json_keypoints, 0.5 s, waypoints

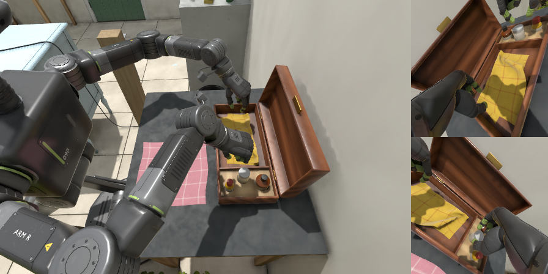R 594 -38 132, 2 1 -100, 99 11 2, 14, tips 14 26 124, 15 68 125, 6 44 74, -10 40 66, -22 39 60. L 625 199 90, 5 -2 -100, -81 58 -5, 14, tips 15 -26 124, 15 -68 126, 6 -44 75, -10 -40 66, -21 -39 60. Base. Camera 518 -359 670, -2 59 -81, 100 -1 -4
{"right": {"points": [591.5, -38.8, 252.4, 576.4, -39.9, 132.1, 610.7, -36.1, 132.7], "thumb": [14.5, 26.2, 124.0], "index": [15.2, 67.7, 125.4], "middle": [6.1, 43.7, 74.0], "ring": [-9.9, 40.4, 65.8], "little": [-21.6, 38.8, 59.6]}, "left": {"points": [618.9, 201.3, 210.0, 610.7, 209.1, 89.4, 638.6, 189.2, 91.0], "thumb": [14.9, -26.3, 124.4], "index": [15.0, -67.6, 125.6], "middle": [6.1, -43.6, 74.7], "ring": [-9.7, -40.0, 66.2], "little": [-21.3, -39.3, 59.5]}, "base": [0.0, 0.0, 0.000]}

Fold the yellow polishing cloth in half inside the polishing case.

{"right": {"points": [590.4, -39.1, 251.8, 573.4, -40.9, 131.7, 607.8, -37.3, 131.8], "thumb": [14.0, 25.9, 124.2], "index": [14.3, 68.1, 125.3], "middle": [6.5, 43.5, 74.1], "ring": [-9.8, 40.4, 66.2], "little": [-21.2, 38.9, 60.0]}, "left": {"points": [583.1, 185.7, 200.4, 577.3, 201.2, 80.3, 589.5, 169.2, 80.5], "thumb": [14.9, -25.7, 124.4], "index": [14.8, -67.9, 125.5], "middle": [6.0, -43.5, 74.7], "ring": [-9.6, -40.2, 65.5], "little": [-21.4, -39.4, 59.0]}, "base": [-0.2, 0.0, 0.000]}
